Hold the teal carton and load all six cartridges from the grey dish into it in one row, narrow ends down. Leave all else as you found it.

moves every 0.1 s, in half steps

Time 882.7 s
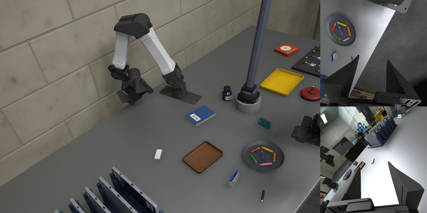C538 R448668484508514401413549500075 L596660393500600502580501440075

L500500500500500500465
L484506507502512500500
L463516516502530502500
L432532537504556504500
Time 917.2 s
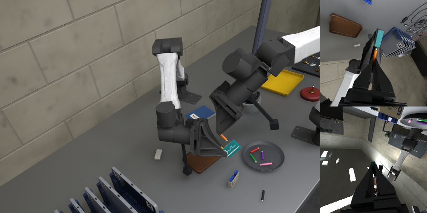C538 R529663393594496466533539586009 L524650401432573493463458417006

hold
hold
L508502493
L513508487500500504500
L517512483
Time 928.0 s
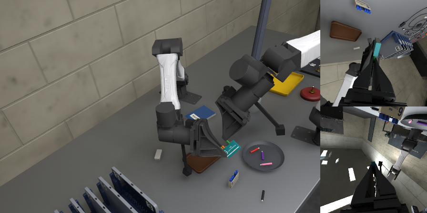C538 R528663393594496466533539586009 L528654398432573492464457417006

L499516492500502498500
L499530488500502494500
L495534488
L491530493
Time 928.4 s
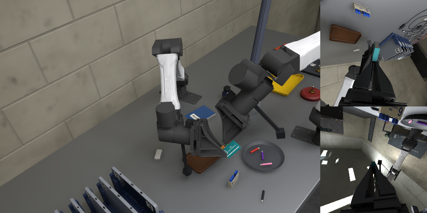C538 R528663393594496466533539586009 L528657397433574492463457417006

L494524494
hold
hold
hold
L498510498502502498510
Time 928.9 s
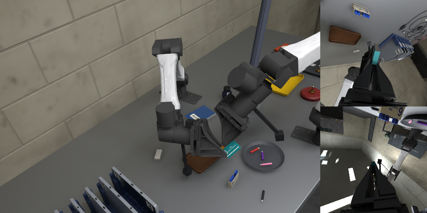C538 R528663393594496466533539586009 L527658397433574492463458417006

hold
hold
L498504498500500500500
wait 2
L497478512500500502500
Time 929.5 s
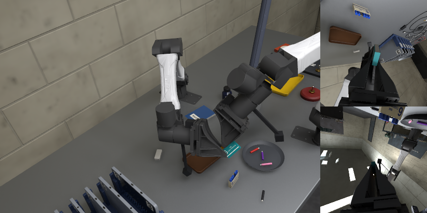C538 R528663393594496466533539586009 L527659397434574492463458417016

L496454528498498504500
L509434542500496506500
L525432550504490506500
L551464541520468499500
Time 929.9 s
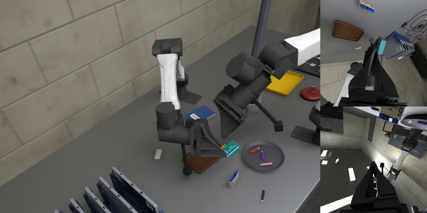C538 R528663393594496466533539586009 L529652402433574492465459416016

L566504526538444492500
L571530515551428489500
L569542515555420488500
L567548512555414486500
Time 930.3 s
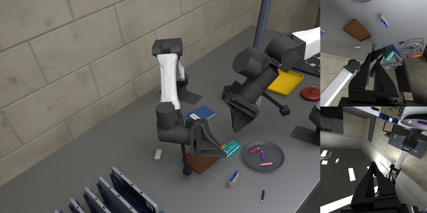C538 R528663393594496466533539586009 L539655406441580489497484401016

L563550512555412484500
L557548514553412486500
L555544514551410487500
L549540517549408487500
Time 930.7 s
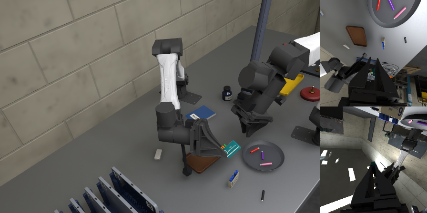C538 R528663393594496466533539586009 L548663408453588488546513412016

L545536517547408487500
L539534515545408487500
L537532512543408487500
L535530508541404485500
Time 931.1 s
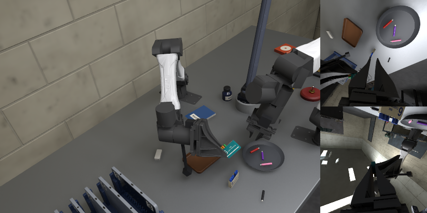C538 R528663393594496466533539586009 L554669411466594490585526454016

L532530506539404485500
L530532504537404484500
L530534502535402484500
L530538500533402482500
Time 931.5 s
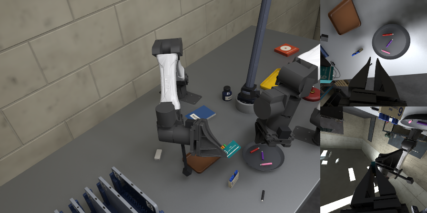C538 R528663393594496466533539586009 L558674411479598495597522512016

L530542498531402480500
L532544494529404478500
L532546492525408476510
L529548490521420479500
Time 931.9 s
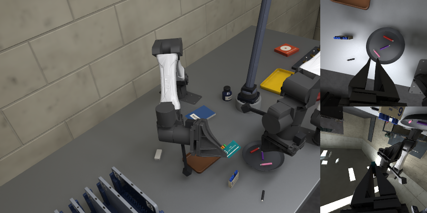C538 R528663393594496466533539586009 L563680409491600502576506565020

L525550490517436483500
L520552495511458489500
L512548497
L506536502
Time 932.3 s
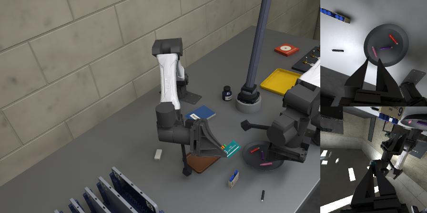C538 R528663393594496466533539586009 L566688408497600506555496584026

L502522502502496500500
hold
hold
hold
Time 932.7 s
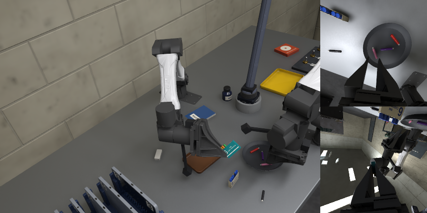C538 R528663393594496466533539586009 L566690408497600506554496584026

L502516506502500502500
L505524510502502502500
L507534510
L505534508504500500500
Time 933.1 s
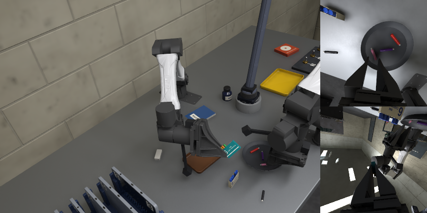C538 R528663393594496466533539586009 L567694409497600506554497584026

L502530506
L502524506
hold
hold
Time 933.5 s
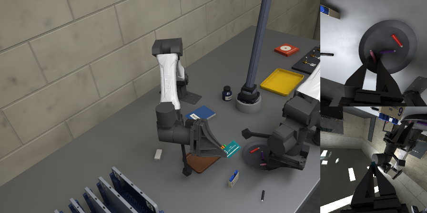C538 R528663393594496466533539586009 L567697409497600507554496584026

hold
L500506504502502500496
hold
L502506504502500500496
hold
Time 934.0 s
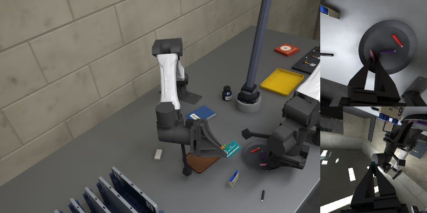C538 R528663393594496466533539586009 L567697409497600507555496584018

L500504504502500500496
hold
L500504500502500502496
hold
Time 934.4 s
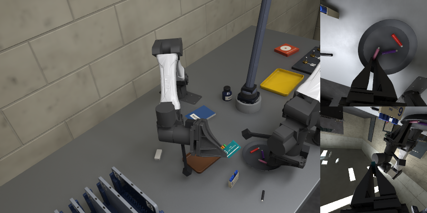C538 R528663393594496466533539586009 L567697409497600507554496584010

L500504502502500500497
L500504502502500500500
L500502502502500500497
hold
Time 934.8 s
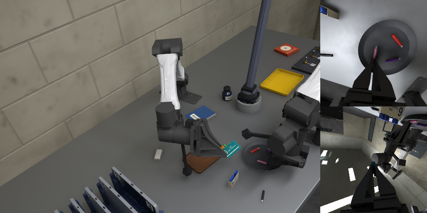C538 R528663393594496466533539586009 L567697409497600507555496584006

hold
L500504502502500500506
hold
hold
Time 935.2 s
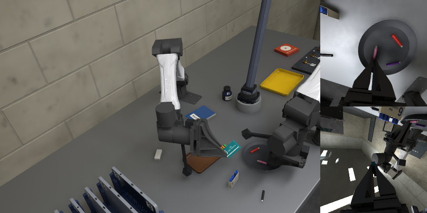C538 R528663393594496466533539586009 L567697409497600507555496584006

hold
hold
L496472502500504500500
L490442501496514502500
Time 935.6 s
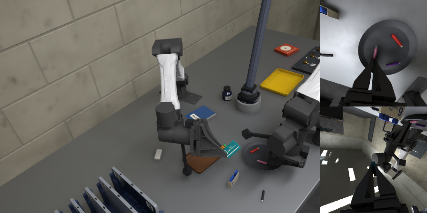C538 R528663393594496466533539586009 L567697409497600508555495583006

L478422499491542509500
L466420500483570515500
L462432504479592517500
L462442506477602516500
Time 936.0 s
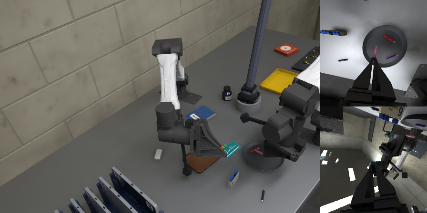C538 R528663393594496466533539586009 L564686410494600504575502567006

L460446503475606516500
L458448499471606516500
L458450495469606516500
L457450493467606514500
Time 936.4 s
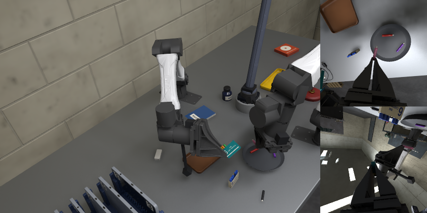C538 R528663393594496466533539586009 L557676410482598495598518502006

L455450489463606514500
L455450487461604513500
L453450485459604513500
L451450483457602513500
